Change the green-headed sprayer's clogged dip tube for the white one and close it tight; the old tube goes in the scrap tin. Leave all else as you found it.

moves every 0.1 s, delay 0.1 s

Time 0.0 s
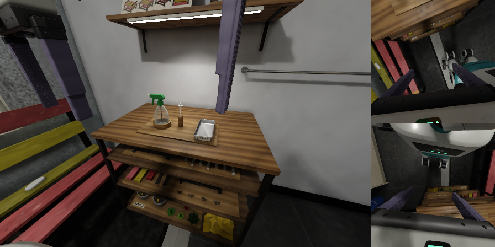C528 R525513278500600500412500548128e567471220 L438522308500600500588500452128e391484257 E528528

hold
L499500500
L496500502500499499500
L492501504501498497500
L486502506501496496500
L480504509501495495500
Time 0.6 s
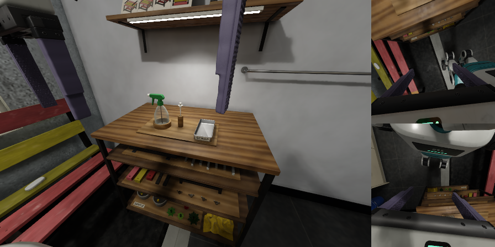C528 R525513278500600500412500548128e567471220 L436522309502600501589498454128e389485257 E528528

L476506511502494494500
L472509513502493493500e481523497
L470514514501493492500
L469519516500493491500
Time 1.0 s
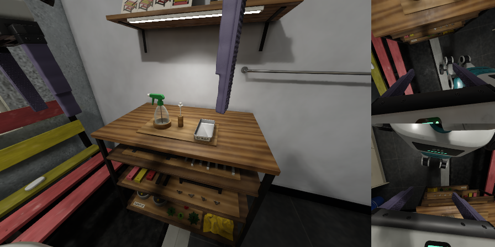C528 R525513278500600500412500548128e567471220 L426525313512599504592491462128e381494257 E528528

L470524518499494491500
L473530519498495492500e481539512
L478535521498496493500e483543517
L484538523497497493500e488542521
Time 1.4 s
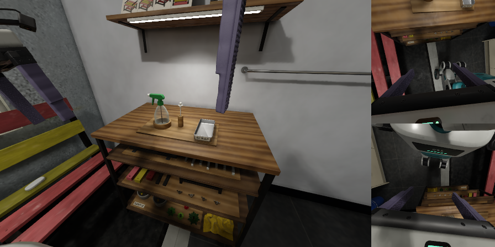C528 R525513278500600500412500548128e567471220 L413535321526597504593476471128e372510260 E528528

L491540525496499495500e493540524
L499540526496501497500e498537529
L506539527496502499500e503532533
L512536527497504501500e507528535
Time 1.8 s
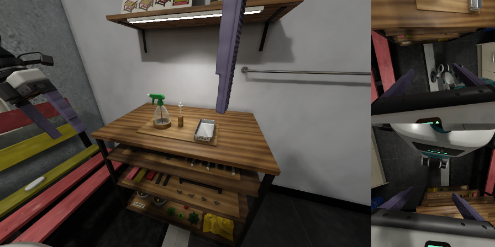C528 R525513278500600500412500548128e567471220 L409552332535594499590466474128e369528270 E528528

L517531528498505503500e511523536
L520525527499506505500e514515536
L521520526500507507500
L521514526502507508500e520506533
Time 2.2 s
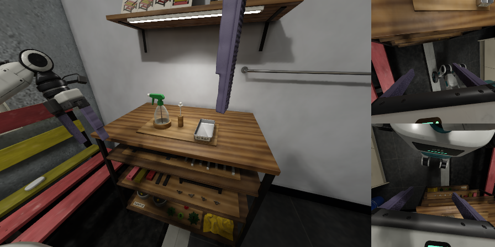C528 R526513278500600500412500548128e567471220 L416566344531595492589468469128e374537286 E528528

Re501499500 L520508524502506509500e519499529
L517503522503505509500e520493525
L516498522505505510500e519489522
L513496519505505510500e517489519
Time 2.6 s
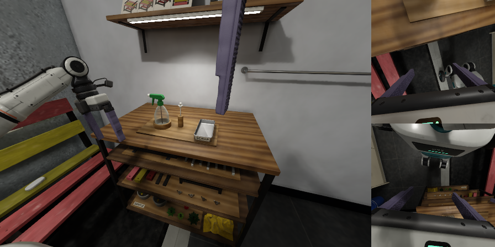C528 R526513278500600500412500548128e567471220 L424571355518598492589480459128e382538299 E528528

L509494515504504509500e515490515
L507494512503502507500e512491511
L505494510503501506500e509491507
L503496507503501504500
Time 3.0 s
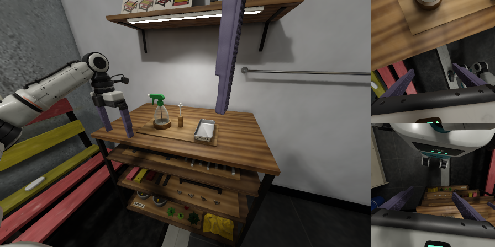C528 R525513278500600500412500548128e567471220 L429568362505600498588495453128e389534306 E528528

L502497504502501502500
hold
hold
hold
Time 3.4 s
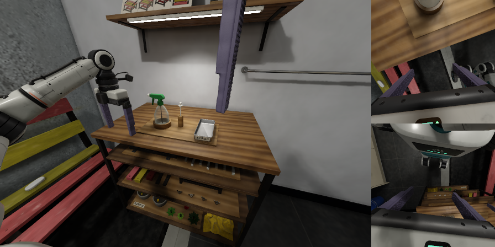C528 R525513278500600500412500548128e567471220 L430567364500600500588500452128e391532308 E528528

R500498500 L500499500
R500493500e500493500 L500493500e500493500
R500487500e500485499 L500486500e500486500
R500481500e500480500 L500480500e501481501
R500475500e499479501 L500476500e501478501
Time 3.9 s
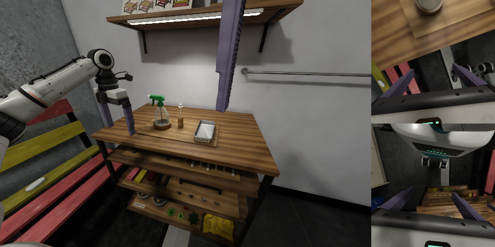C528 R525512278500600500412500548128e566471220 L430566364500600500588500452128e391532308 E528528

R500474500e498479501 L500474500e502477501
R500479500e500480500 L500479500e501479500
R500480500e500480500 L500480500e500480500
R500480500e500480500 L500480500e500480500
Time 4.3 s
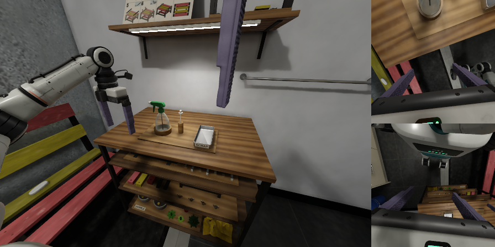C528 R525511278500600500412500548128e566471221 L430565364500600500588500452128e392531308 E528528

R500480500e500480500 L500480500e500480500
R500481500e501480500 L500482500e500480500
R500480500e500480500 L500480500e500480500
R500481500e500480500 L500481499e500480500
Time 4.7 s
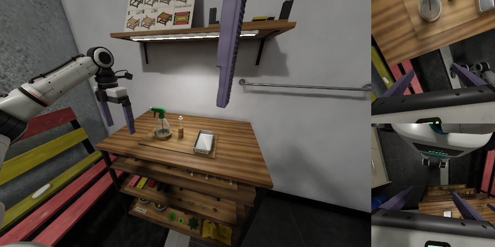C528 R525511278500600500412500548128e566471221 L430565364500600500588500452128e392531308 E528528

R500481500e500480500 L500480500e500480500
R500483500e501480499 L500483500e499481500
R500489500e503482499 L500489500e498484499
R500496500
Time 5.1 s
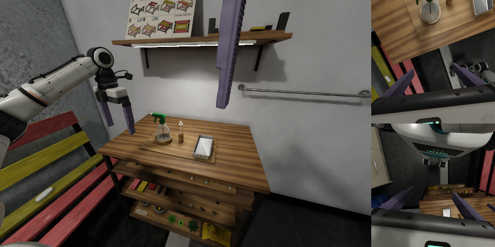C528 R525512278500600500412500548128e566471221 L430566364500600500588500452128e391531308 E528528

hold
hold
hold
hold
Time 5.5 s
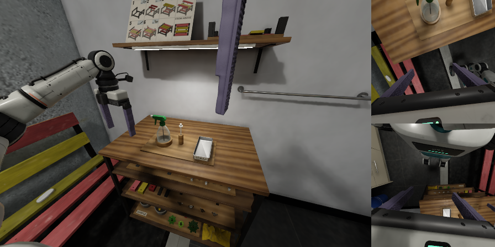C528 R525513278500600500412500548128e567471220 L430567364500600500588500452128e391532308 E528528

R500499500 L500499500 B500500501
B501500509
B501500522
L499500500 B502500537
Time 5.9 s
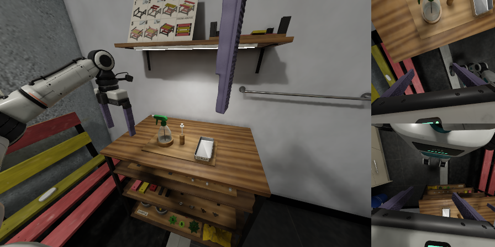C528 R525513278500600500412500548128e567471220 L430567364500600500588500452128e392532309 E528528

L498500500 B503500550
R499500500 L498500500 B504500560
B504500567
R499500500 B504500571
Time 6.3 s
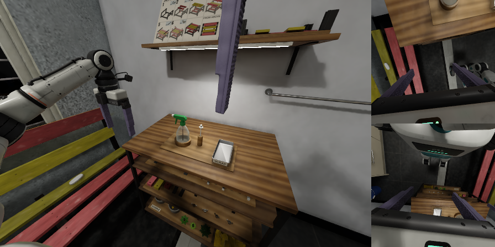C528 R525513278500600500412500548128e567471218 L429567364500600500588500452128e393532310 E528528

B504501571
L500500499 B504501568
B504500563
B503500555
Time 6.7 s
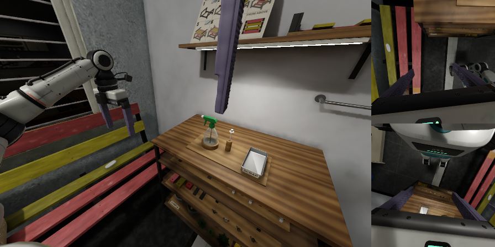C528 R525513278500600500412500548128e567471218 L429567363501600500588500452128e393532309 E528528

L501499500 B502500543
B502500529
R501500500 L501500501 B501500515
R502500500 L503500501 B504500504
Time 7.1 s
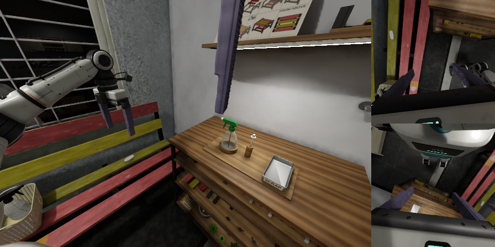C528 R525513278500600500412500548128e567471220 L430567363501600500588500452128e391532308 E528528

B514500499
B528500498
B541500498
B551500498
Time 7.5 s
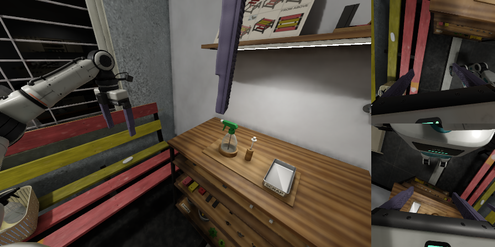C528 R525513278500600500412500548128e566471219 L430567364501600501588500452128e390532306 E528528

B558500499
B560500499
B559500498
B555500498
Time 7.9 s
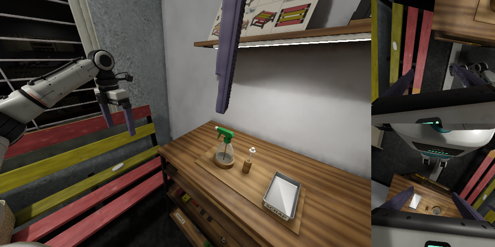C528 R526513278500600500412500548128e565471217 L430567364500600500588500452128e389532304 E528528

B548500499
B538500499
B525500499
B511500500
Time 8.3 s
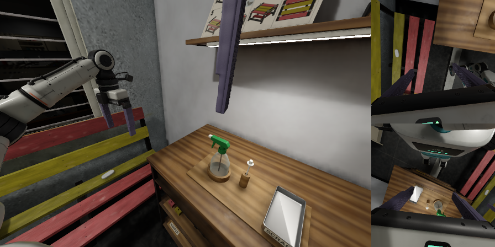C528 R525513278500600500412500548128e566471219 L430567363500600500588500452128e390532306 E528528

hold
hold
hold
L500500501
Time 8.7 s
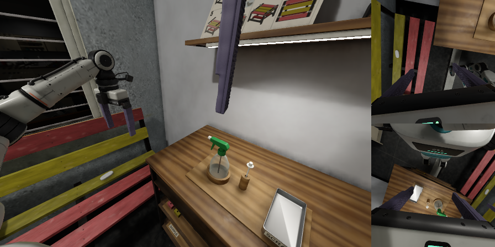C528 R525513278500600500412500548128e567471221 L430567364500600500588500452128e391532308 E528528

hold
hold
E499500
E486506
E461518
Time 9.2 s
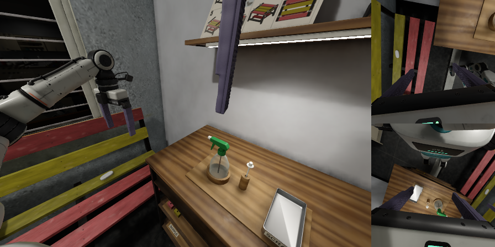C528 R525513278500600500412500548128e567471221 L430567364500600500588500452128e391532308 E528528

E437529
E430533
E446525
hold
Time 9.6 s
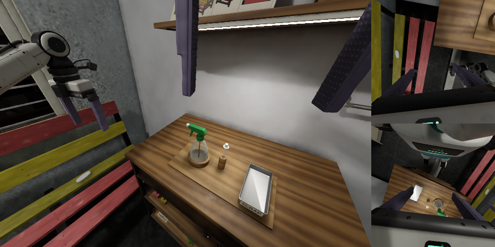C534 R514511283500600500404500528128e566469236 L402565347500600500596500472128e376529284 E516533

hold
hold
hold
hold
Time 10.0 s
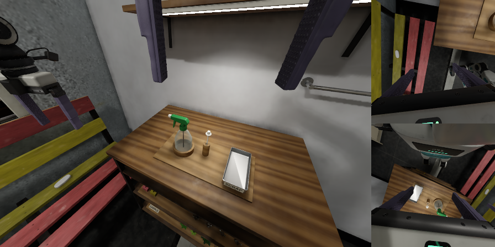C536 R508509285500600500402500518128e565468244 L390563337500600500598500482128e371528271 E510536

hold
R500504503501503500500 L505500501500503500500
R499510506503508501497 L512500502500506500492
R499518512506515503500 L522500505500511500500
R498525518508522505494e514500496 L531499507500516500483
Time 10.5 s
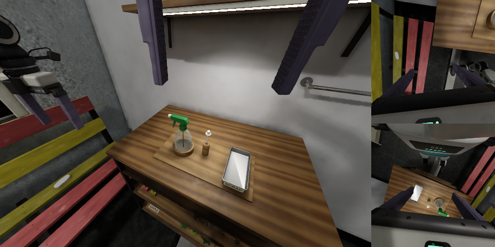C536 R508512287499600502403499523128e566467243 L392563337500600500598500478128e371528272 E510536

R498533523509528507500e520506505 L541499508500520500500
R497538526510532509500e522509509 L546500509500523500492
R496539527511534511500e517505501 L549500510500524500500
R497538527510534513494e514504500 L549499510500525500491e520487521
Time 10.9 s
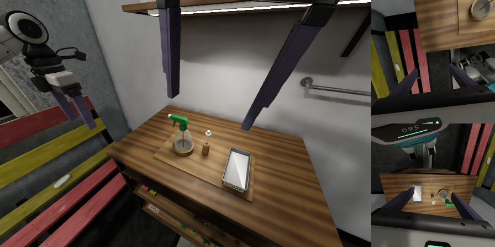C536 R507526296494598517421485559122e573469244 L409563340500600500587500451103e377526280 E510536

R497538526510533515500e510503500 L548499510500525500500e522486521
R497539527509532516500e505501499 L548498510500524500492e524489521
R497538527508532518500e503503504 L548499510500524499500e526487520
R496538527508531519495e500504508 L548499510500524499492e528487519
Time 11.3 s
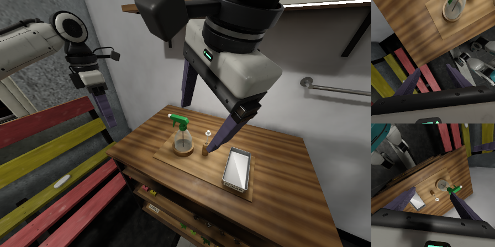C536 R505543308487592536464461585116e577470244 L431563344499600500563500422086e387521289 E510536

R497538527507530521500e496504510 L548499510500524500500e531492520
R497537527507529522497e485500507 L547500510501524500491e533495520
R497532523506524520500 L541500509501521499500e529497516
R497526518504519517500e471494500 L533500507500517499500e525497512
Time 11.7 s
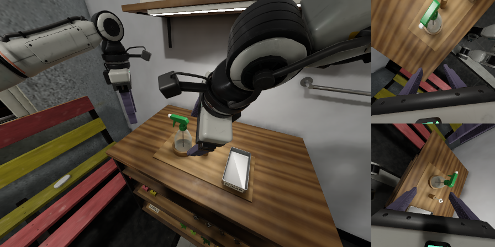C536 R504560320481582554518449584108e574472248 L452562349499600500530500404069e401517298 E510536

R499523517504518516497e482502510 L530499506500515500492
R500525517503518517500e505520530 L532499506501516500500
R499527519503518520500e521535544 L535500507501517500500
R497527522504518522497 L537500508500518500491
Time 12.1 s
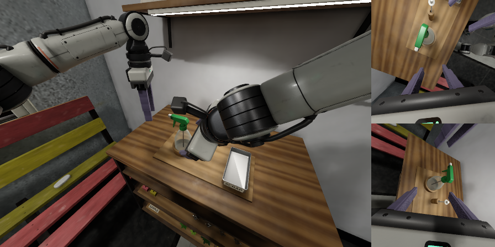C536 R503571327477574564553454572105e569474254 L467562352500600500504500400061e413515303 E510536

R496530524505520526500 L541499509500521500500
R497533525505521528500 L544499509500523500494
R498530523504518527500e519568534 L542500509500521500500
R498525519503514523497e514557522 L535500507501517499500
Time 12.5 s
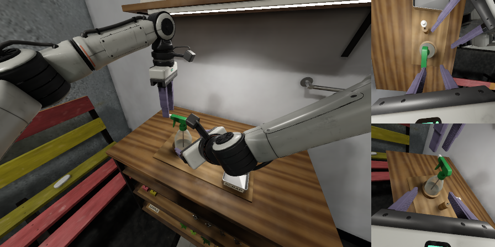C536 R502585337473560575584477549102e579500275 L484562355499600499473499404046e431515307 E510536

R498517513502509516500e510540512 L523499505501512499500
R499510508501505510500e504526506 L513499503501507500500
R499504503501502505500 L506500501501503500500
L502500500500501500497
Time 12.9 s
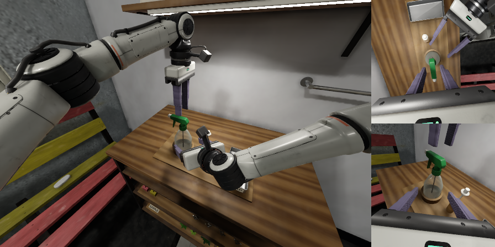C536 R501594343471551581594499534099e583518282 L496562357500600500455500411046e444515307 E510536

R500500500 L500500500500500500497
L500500500500500500497
L499500500500500499497
hold
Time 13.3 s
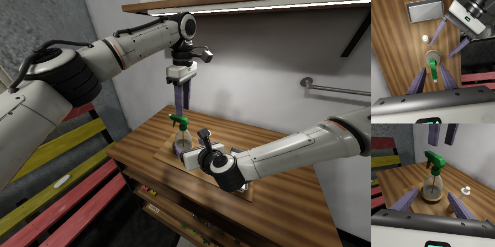C536 R501594343470550581594500534099e584519282 L496562357499600500454500411043e445515307 E510536

L500500500500500500500
hold
hold
hold
